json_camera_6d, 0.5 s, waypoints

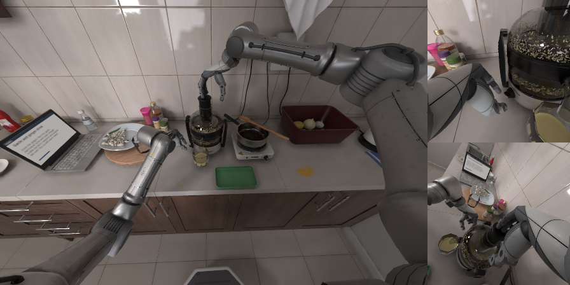R -7 -197 606, 0 73 69, -88 -32 34, 68, tips 12 9 134, 24 93 136, 6 93 135, -11 93 131. L -156 13 769, 49 57 66, 20 67 -72, 14, tips 15 -29 134, 16 -72 136, 6 -47 80, -11 -44 71. Base. Head -3 43. Camera 599, 0 -73 -68
{"right": {"position": [-0.007, -0.197, 0.606], "rotation": [-0.466, 0.610, -0.641, -0.885, -0.320, 0.339], "gripper": 0.068, "thumb": [0.012, 0.009, 0.134], "index": [0.024, 0.093, 0.136], "middle": [0.006, 0.093, 0.135], "ring": [-0.011, 0.093, 0.131]}, "left": {"position": [-0.156, 0.013, 0.769], "rotation": [0.848, -0.484, -0.215, 0.200, 0.667, -0.717], "gripper": 0.014, "thumb": [0.015, -0.029, 0.134], "index": [0.016, -0.072, 0.136], "middle": [0.006, -0.047, 0.080], "ring": [-0.011, -0.044, 0.071]}, "base": [0.000, 0.000, 0.000], "head": [-0.051, 0.749]}

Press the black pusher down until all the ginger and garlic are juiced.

{"right": {"position": [-0.007, -0.193, 0.609], "rotation": [-0.465, 0.605, -0.646, -0.885, -0.316, 0.342], "gripper": 0.068, "thumb": [0.012, 0.008, 0.134], "index": [0.025, 0.093, 0.135], "middle": [0.006, 0.094, 0.136], "ring": [-0.011, 0.093, 0.131]}, "left": {"position": [-0.156, 0.013, 0.769], "rotation": [0.848, -0.483, -0.220, 0.200, 0.675, -0.711], "gripper": 0.014, "thumb": [0.015, -0.028, 0.134], "index": [0.016, -0.072, 0.136], "middle": [0.006, -0.047, 0.080], "ring": [-0.011, -0.044, 0.072]}, "base": [0.000, 0.000, 0.000], "head": [-0.051, 0.749]}
